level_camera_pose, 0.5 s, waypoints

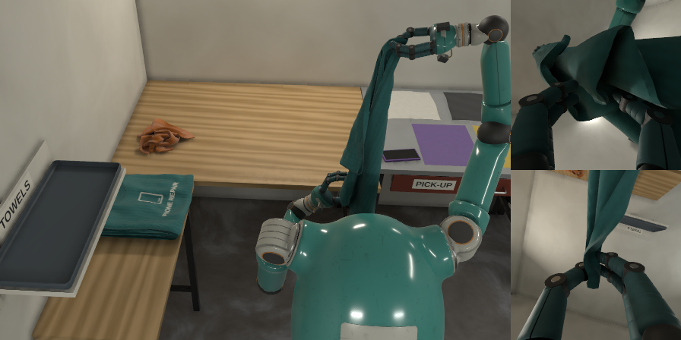R 375 581 1241, -95 26 18, -9 33 -94, 0, tips 0 -6 146, 12 3 146, -12 6 147. L 317 1096 1274, 69 -70 -18, 68 71 -18, 50, tips 0 34 145, 12 -33 146, -12 -33 147. Base. Camera 2074, 0 63 78, 100 0 0
R594645560405526518491533406000t500500500i500500500m500500500 L579774568569430482568571482050t500500500i500500500m500500500 B500500500

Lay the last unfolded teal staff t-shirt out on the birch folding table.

Rt500526484i500481489m500478488 L582772568569430482568571483050t500501500i500499500
